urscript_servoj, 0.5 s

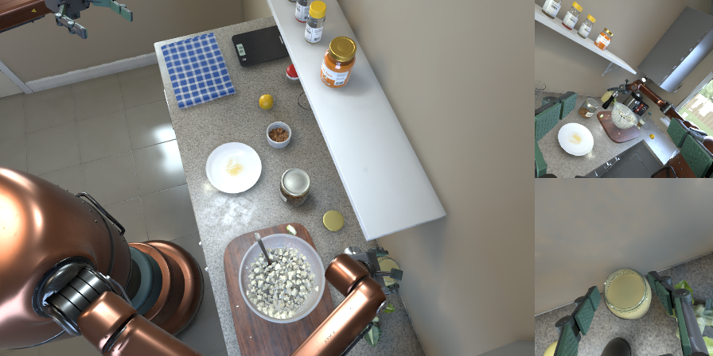R joints -21 84 24 79 -117 58 38, 441 -844 145, 41 -49 -77, -77 -63 0, 82. L joints 77 65 -72 79 1 67 -69, 605 95 462, -12 -99 -7, -92 9 39, 138. Torso joints 483. Camera 177 -589 1156, 32 17 -93, 47 -88 1
servoj([-0.3721, 1.4668, 0.4125, 1.3723, -2.0494, 1.0036, 0.6547]) # right
rq_move(104) # right
servoj([1.3444, 1.1379, -1.2537, 1.3766, 0.0189, 1.1758, -1.2053]) # left
rq_move(0) # left
set_torso([0.483])

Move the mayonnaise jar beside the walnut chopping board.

servoj([-0.3622, 1.4630, 0.4010, 1.3641, -2.0514, 0.9962, 0.6504]) # right
rq_move(178) # right
